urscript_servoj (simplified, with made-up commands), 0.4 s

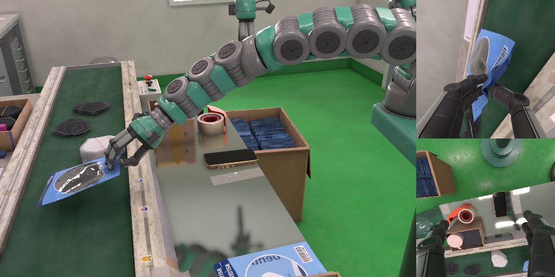R joints 5 7 -2 19 3 28 -94, 584 -236 294, 0 0 -100, 0 100 0, 126, tips 0 -75 146, 12 74 147, -12 74 147. L joints -40 22 15 12 101 -11 -87, 949 64 104, 77 28 -57, -49 -32 -81, 0, tips 0 6 146, 12 -4 146, -12 -3 148. Camera 750 934 604, -4 -89 -45, -100 6 -3
right: servoj([0.0838, 0.1215, -0.0323, 0.3247, 0.0592, 0.4920, -1.6370])
right: rq_move(0)
right: set_thumb([0.000, -0.075, 0.146])
right: set_index([0.012, 0.074, 0.147])
right: set_middle([-0.012, 0.074, 0.147])
left: servoj([-0.7020, 0.3802, 0.2695, 0.2106, 1.7542, -0.1967, -1.5181])
left: rq_move(255)
left: set_thumb([0.000, 0.006, 0.146])
left: set_index([0.012, -0.004, 0.146])
left: set_middle([-0.012, -0.003, 0.148])

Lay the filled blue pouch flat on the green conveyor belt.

right: servoj([0.0835, 0.1220, -0.0318, 0.3240, 0.0595, 0.4929, -1.6372])
left: servoj([-0.4746, 0.4399, 0.1176, 0.1430, 2.2512, -0.2150, -1.8418])
left: set_thumb([0.000, -0.011, 0.138])
left: set_index([0.012, 0.007, 0.141])
left: set_middle([-0.012, 0.011, 0.141])
